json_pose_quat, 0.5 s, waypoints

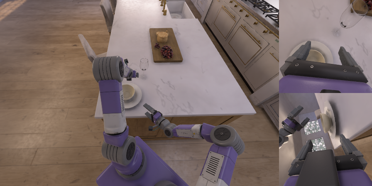R 336 277 1028, 9 97 -21, -2 -21 -98, 94. L 448 541 1104, 49 34 -80, 64 -77 6, 94. Camera 22 49 1816, 41 38 -83, 69 -73 0
{"right": {"position": [0.336, 0.277, 1.028], "rotation": [0.627, -0.778, 0.034, -0.029], "gripper": 0.094}, "left": {"position": [0.448, 0.541, 1.104], "rotation": [0.077, -0.890, -0.331, -0.305], "gripper": 0.094}}

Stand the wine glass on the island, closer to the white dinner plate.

{"left": {"position": [0.578, 0.537, 1.149], "rotation": [0.091, -0.905, -0.273, -0.313]}}
